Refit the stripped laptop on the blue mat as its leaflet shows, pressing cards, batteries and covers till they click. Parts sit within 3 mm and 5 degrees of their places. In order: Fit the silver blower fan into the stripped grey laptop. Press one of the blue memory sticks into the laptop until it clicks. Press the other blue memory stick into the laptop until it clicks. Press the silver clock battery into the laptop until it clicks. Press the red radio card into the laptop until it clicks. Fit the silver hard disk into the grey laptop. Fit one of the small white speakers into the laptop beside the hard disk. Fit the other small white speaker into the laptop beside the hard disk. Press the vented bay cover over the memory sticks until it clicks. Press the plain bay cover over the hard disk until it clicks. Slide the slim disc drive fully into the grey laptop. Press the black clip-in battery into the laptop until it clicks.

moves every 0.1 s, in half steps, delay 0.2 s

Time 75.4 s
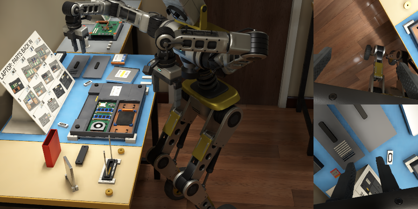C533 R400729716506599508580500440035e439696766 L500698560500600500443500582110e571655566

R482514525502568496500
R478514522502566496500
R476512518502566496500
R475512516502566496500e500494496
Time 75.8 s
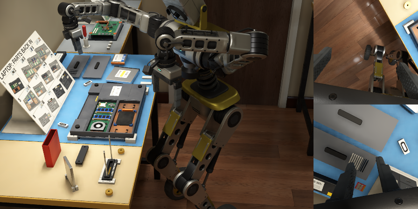C533 R396732721513599505542499409035e439697766 L500698560500600500443500582110e571655566

R473514512500566496500
R471514510500568496500
R469514507500568496500
R470514503498566496500
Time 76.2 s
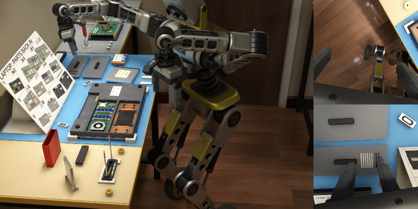C533 R391735725518598499494500400035e439696766 L500698560500600500443500582110e571655566

R470514499498566496500
R468514499498566496500
R466514497496566496500
R466516495496568498500
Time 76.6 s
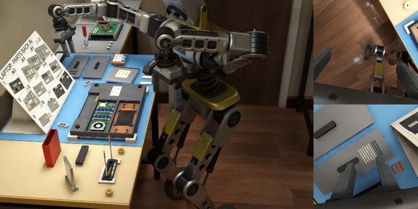C533 R384738725518598489447500415035e437696764 L500698560500600500443500582110e571655566

R466518493496568498500
R467518491496566498500
R465518491496566498500
R463520489496566500500
